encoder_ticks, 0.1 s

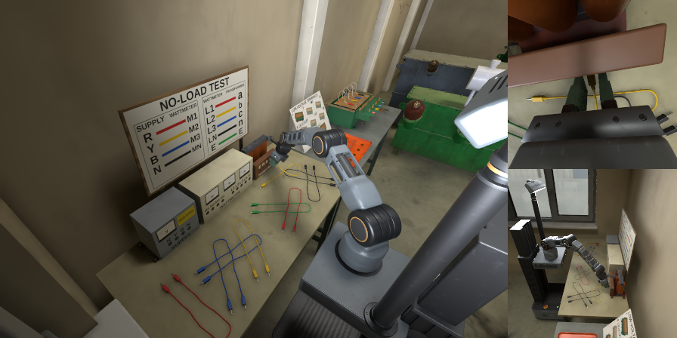R joints 33 61 64 19 38 -45, 624 -323 63, 38 -1 -93, -1 -100 0, 22. Torso joints 509. Base. Camera 67 616 872, 47 -63 -62, -79 -61 2
2424,2737,2771,2259,2483,1533,22,509,0,0,2048

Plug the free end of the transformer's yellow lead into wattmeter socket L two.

2428,2711,2799,2262,2483,1527,22,510,0,0,2048
